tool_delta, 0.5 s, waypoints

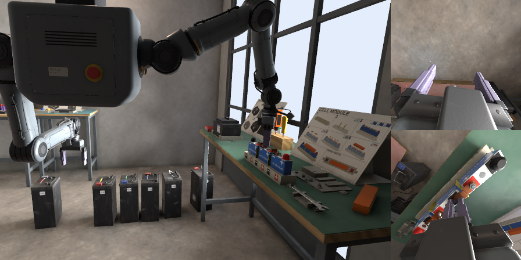R 327 241 1019, 0 100 0, 38 0 92, 12. L -629 424 1188, 0 100 0, 100 0 6, 94. Base. Camera 1175, 1 19 98, 100 -3 0

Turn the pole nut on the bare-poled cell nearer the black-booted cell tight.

R505493500500500635488 L500500500 B500500500
